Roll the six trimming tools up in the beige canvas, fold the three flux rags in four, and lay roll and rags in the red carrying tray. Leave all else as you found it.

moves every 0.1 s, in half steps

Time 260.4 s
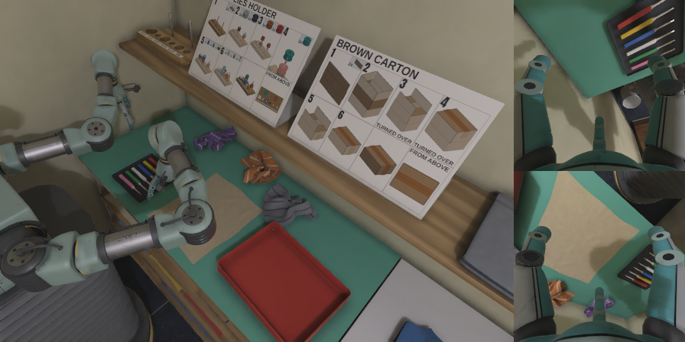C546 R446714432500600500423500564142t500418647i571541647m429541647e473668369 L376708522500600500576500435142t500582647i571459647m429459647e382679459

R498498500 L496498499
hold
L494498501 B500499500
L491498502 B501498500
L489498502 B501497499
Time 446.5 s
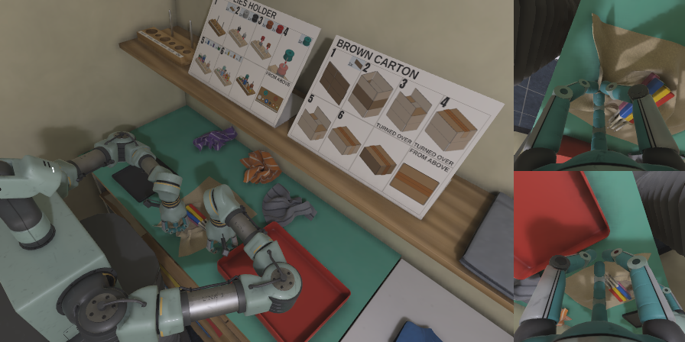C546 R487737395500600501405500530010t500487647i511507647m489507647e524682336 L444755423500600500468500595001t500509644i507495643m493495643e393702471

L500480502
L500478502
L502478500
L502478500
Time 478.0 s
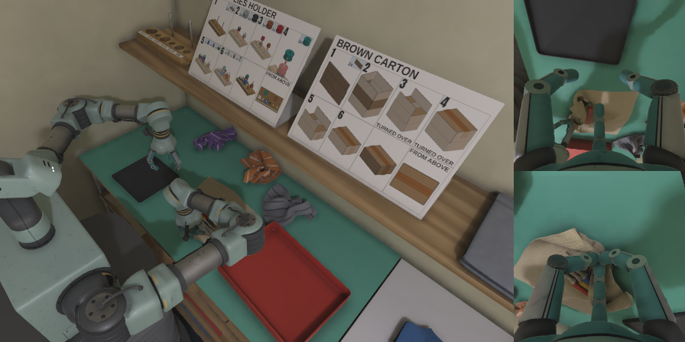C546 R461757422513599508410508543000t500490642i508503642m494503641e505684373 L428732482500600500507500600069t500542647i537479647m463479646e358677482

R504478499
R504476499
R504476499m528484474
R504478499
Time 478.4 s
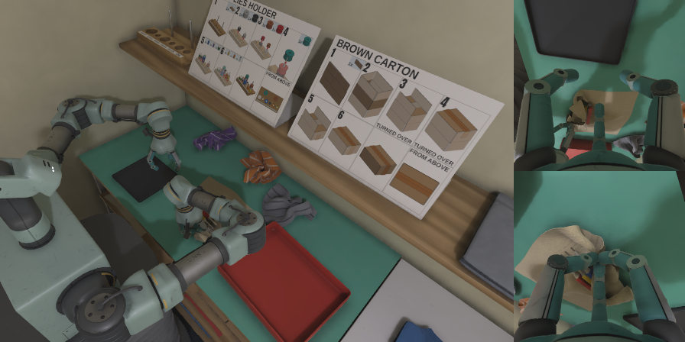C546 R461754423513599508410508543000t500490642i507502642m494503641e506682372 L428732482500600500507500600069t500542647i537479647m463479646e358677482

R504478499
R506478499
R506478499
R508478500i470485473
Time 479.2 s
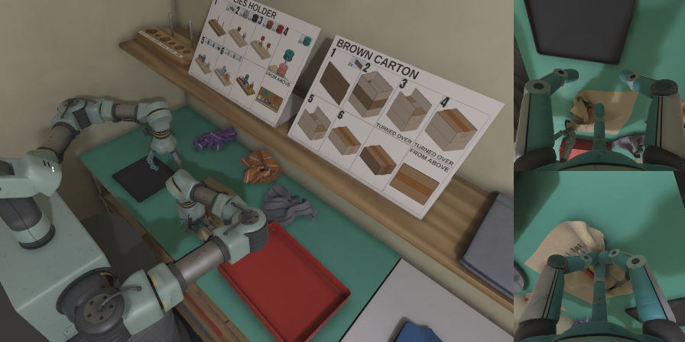C546 R464748423513599508410508543000t500490642i507502642m494504641e507678371 L428732482500600500507500600069t500542647i537479647m463479646e358677482

R504490499
hold
hold
hold
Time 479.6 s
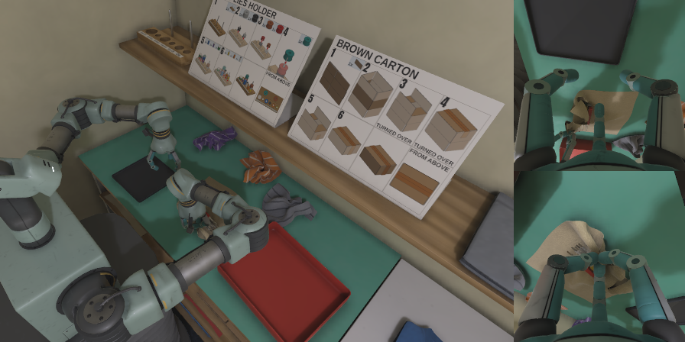C546 R464748423513599508410508543000t500490642i507502642m494504641e507677371 L428732482500600500507500600069t500542647i537479647m463479646e358677482

hold
R505492497498500502500
R509488496497500505500
R518482493494500509500
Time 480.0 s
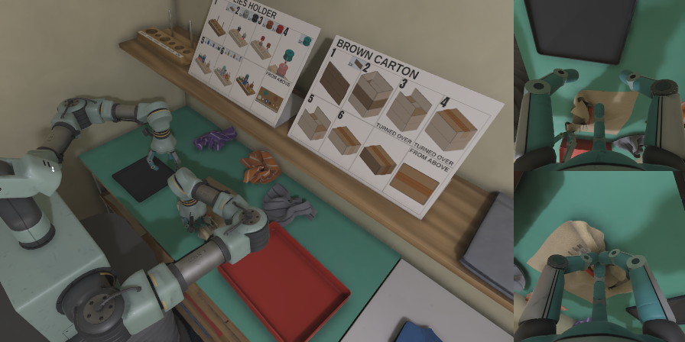C546 R465747423511599507410507543000t500491642i507502642m494504641e507677370 L428732482500600500507500600069t500542647i537479647m463479646e358677482

R524480493491500512500
R528478494489500514500
R529480496489500514500
R529482498491500514500
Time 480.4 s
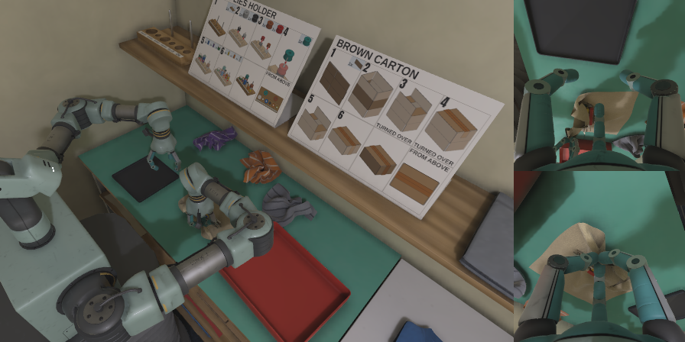C546 R469744422504600501410503543000t500491642i507502642m494504641e510676367 L428732482500600500507500600069t500542647i537479647m463479646e358677482

R529486500491500512500
R529490500491500512500
R528492502490500510500
R528496502490500510500
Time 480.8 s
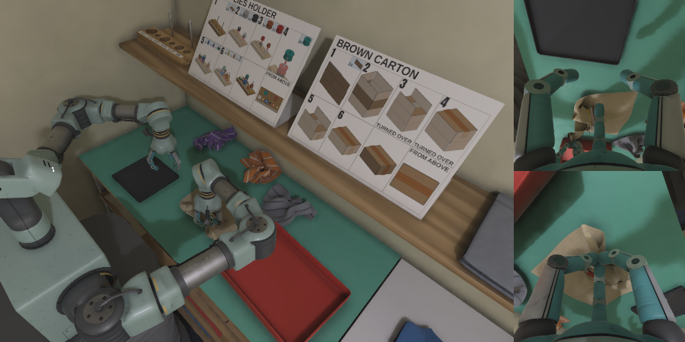C546 R474743423497600496410499543000t500491642i507502642m494504641e511676365 L428732482500600500507500600069t500542647i537479647m463479646e358677482

R530500504490500508500
R531504507490500508500
R533506509490500508500
R531508510490500508500
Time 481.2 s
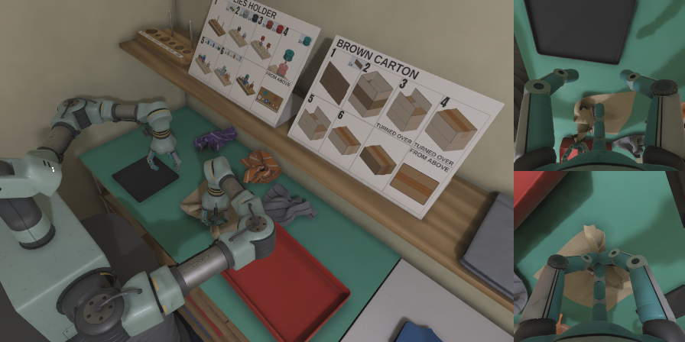C546 R479743424492599490410497543000t500491642i507502642m494504641e511676365 L428732482500600500507500600069t500542647i537479647m463479646e358677482

R531508510491500506500
R527510510492500507500
R525510509492500507500
R523512509492500507500
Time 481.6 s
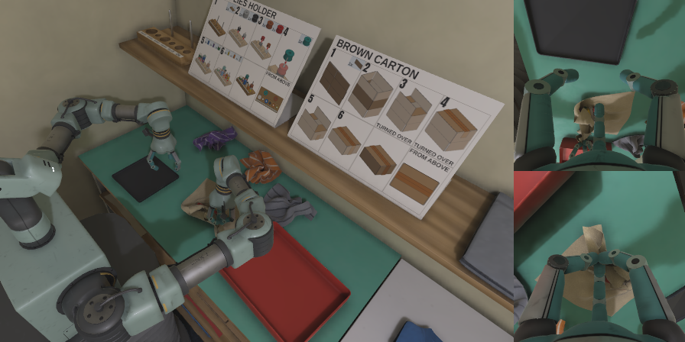C546 R483745426488598485410495543000t500491642i507502642m494504641e510677367 L428732482500600500507500600069t500542647i537479647m463479646e358677482

R518514510493500505500
R518518510495500505500
R515522507495500505500
R515524505495502505500
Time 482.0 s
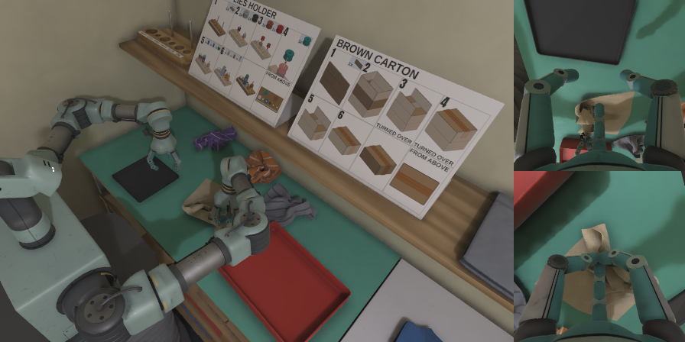C546 R486749428485597482410494543000t500491642i507502642m494504641e508679370 L428732482500600500507500600069t500542647i537479647m463479646e358677482

R511526504495500503500
R509524504495500503500
R507520504
R504512501498500502500
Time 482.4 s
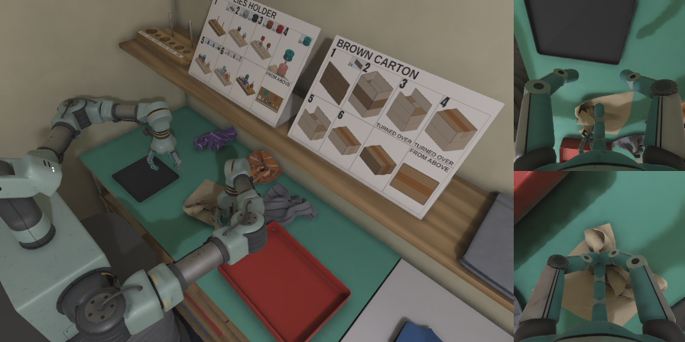C546 R487753429483596479410493543000t500491642i507502642m494504641e506681372 L428732482500600500507500600069t500542647i537479647m463479646e358677482

hold
hold
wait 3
Rt500518488i475488480m523486480
Rt500502498i493498495m506496495
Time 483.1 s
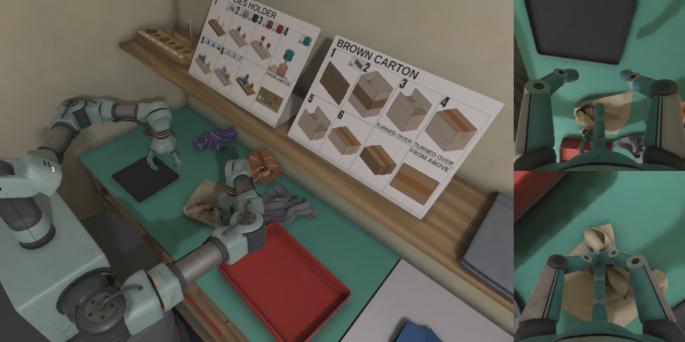C546 R487754429483596479410493543000t500490642i507502642m494504641e506682373 L428732482500600500507500600069t500542647i537479647m463479646e358677482

Rt500486504i512509504m487507504
Rt500482504i517512505m482511505
Rt500482504i519513505m480512505
Rt500492502i510506503m490506503
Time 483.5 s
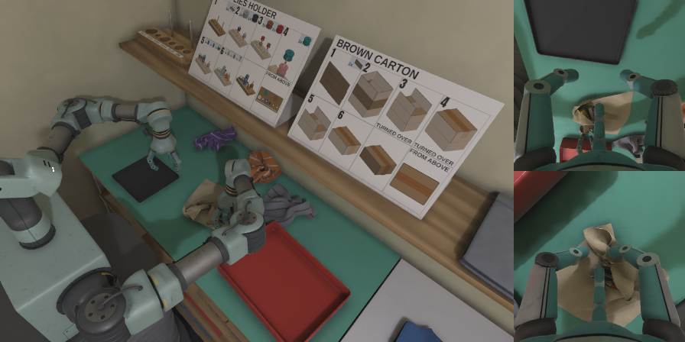C546 R487754429483596479410493543039t500472646i524513646m477513646e506682373 L428732482500600500507500600069t500542647i537479647m463479646e358677482

Ri503502501
Rt500501500
hold
hold
R502494500t500499500
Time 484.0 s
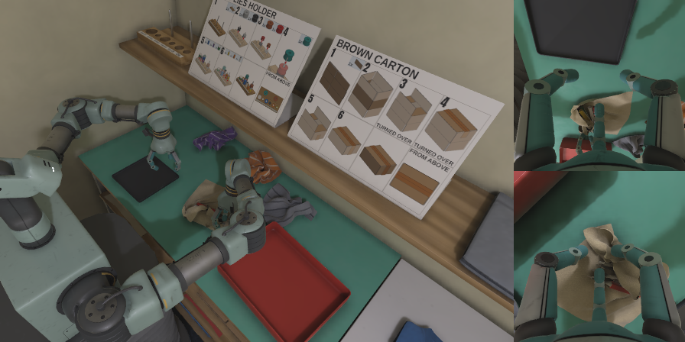C546 R488753429483596479410493543040t500472647i525514647m475514647e506682373 L428732482500600500507500600069t500542647i537479647m463479646e358677482

R504488503t500498500i501501500m499501500
R505480503
R505474503t500498500i502501500m498501500
R506470501502500498500t500498500
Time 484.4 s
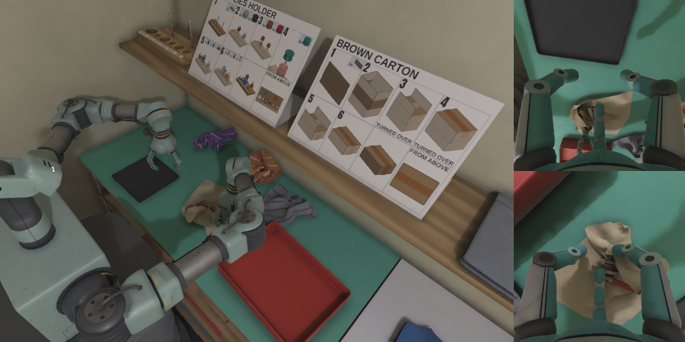C546 R488751430483596479410493543044t500470647i526515647m474515647e505680373 L428732482500600500507500600069t500542647i537479647m463479646e358677482

R504470501t500497500i503501500m497501500
R502470498502500498500
R503470496502500498500i502501500
R504470493505500497500
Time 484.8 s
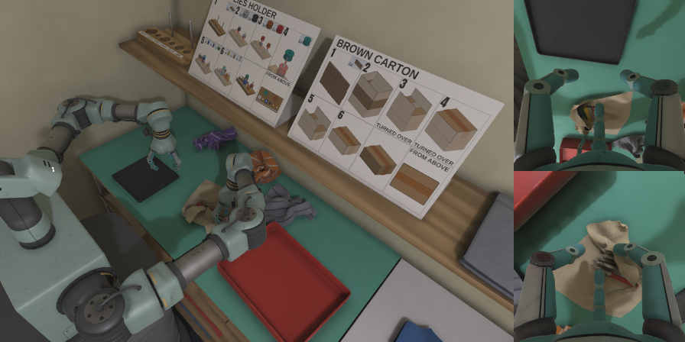C546 R489747430483596480410494543049t500467647i528516647m472516647e506677373 L428732482500600500507500600069t500542647i537479647m463479646e358677482

R507470487507498495500
R511470476509494494500
R516470462512492492500
R525470450514488491500
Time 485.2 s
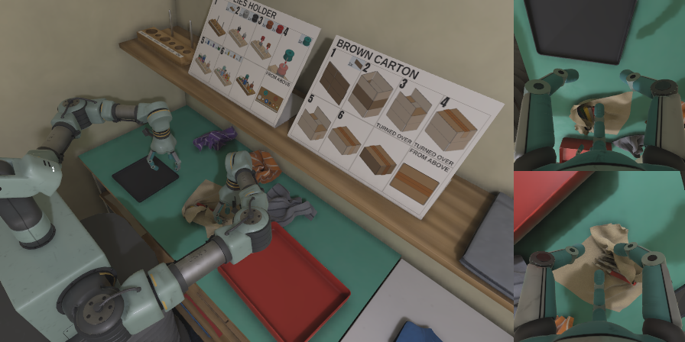C546 R491742428487598484409495541050t500467647i529516647m472516647e509674368 L428732482500600500507500600069t500542647i537479647m463479646e358677482

R531470439517484489500
R536470428519482488500
R537470422521480486500
R532474427519482488500
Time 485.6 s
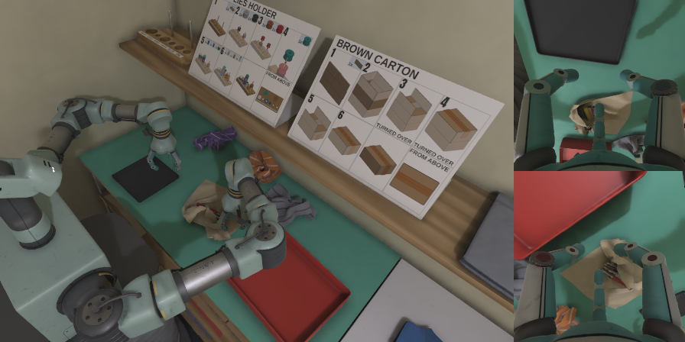C546 R496738418495600493405497532050t500467647i529516647m472516647e517670354 L428732482500600500507500600069t500542647i537479647m463479646e358677482

R527480438515484489500
R516486461
hold
hold
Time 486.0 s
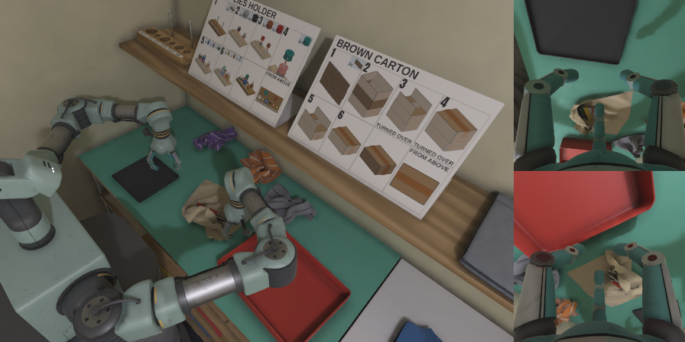C546 R500736410500600500403500525050t500467647i529516647m472516647e521668344 L428732482500600500507500600069t500542647i537479647m463479646e358677482

hold
hold
hold
L514496482500492500500i499500500m501500500
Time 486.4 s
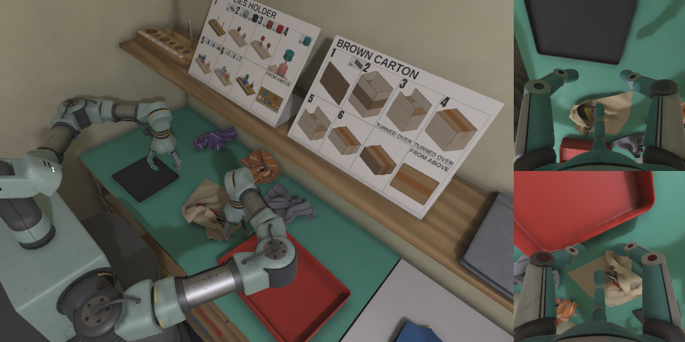C546 R500736410500600499403500525050t500467647i529516647m472516647e521668344 L428732482500600500507500600069t500542647i537479647m463479646e358677482

L531496468500484500500
R498498498502500500500 L556498446500474500500t500496499i494503499m505503499
L574498430500468500500t500497500i497501500m502502500
L582500419500464500500t500494499i492504498m507504499
